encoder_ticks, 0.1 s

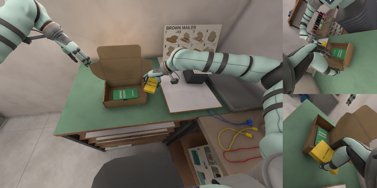R joints 82 68 -72 110 106 -53 10, 501 -123 113, 0 1 -100, 46 89 1, 56, tips 13 6 104, 17 77 108, 3 72 105. L joints 88 54 -50 63 162 -123 -45, 571 204 231, 13 -7 -99, 50 87 1, 51, tips 12 -8 105, 18 -71 105, 3 -71 105. Torso joints 210. Base. Head -8 44. Camera 160 -11 503, 59 -10 -80, -14 -99 2
2986,2823,1223,3302,3259,1447,2162,56,13,6,104,17,77,108,3,72,105,3047,2663,1475,2760,3890,648,1531,51,12,-8,105,18,-71,105,3,-71,105,210,0,0,2048,1958,2548

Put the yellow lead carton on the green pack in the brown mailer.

3005,2714,1233,3231,3303,1415,2084,41,11,15,104,17,78,107,4,65,104,3048,2663,1475,2761,3890,648,1531,51,12,-8,105,18,-72,105,3,-71,105,210,0,0,2048,1959,2548
